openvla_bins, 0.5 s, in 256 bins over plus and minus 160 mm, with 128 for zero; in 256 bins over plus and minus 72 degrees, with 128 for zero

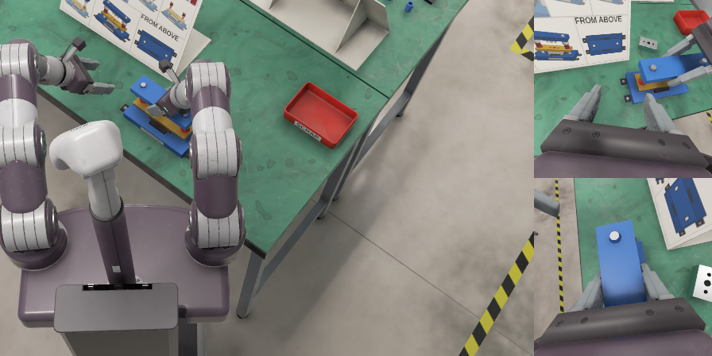R -286 -203 1962, -54 4 84, 59 -70 41, 60. L -435 -264 1917, 52 -3 85, 55 78 -31, 74. Base. Camera 1802, 11 -43 -89

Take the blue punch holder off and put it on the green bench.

133 114 96 128 128 128 137 128 128 128 128 128 128 201 128 128 128
